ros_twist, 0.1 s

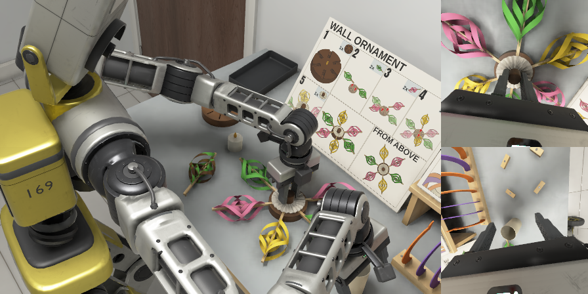R 373 -437 134, 28 -18 -94, -96 -14 -25, 84. L 432 -147 44, 0 0 -100, 100 2 0, 25. Base. Camera -127 -742 974, 38 61 -70, 85 -53 0

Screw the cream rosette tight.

right_twist: {linear: {x: 0.000, y: 0.000, z: 0.000}, angular: {x: 0.00, y: 0.00, z: 0.00}}
right_gripper: {position: 0.084}
left_twist: {linear: {x: 0.000, y: 0.000, z: -0.010}, angular: {x: 0.00, y: 0.00, z: -1.33}}
left_gripper: {position: 0.000}
cmd_vel: {linear: {x: 0.000, y: 0.000}, angular: {z: 0.00}}
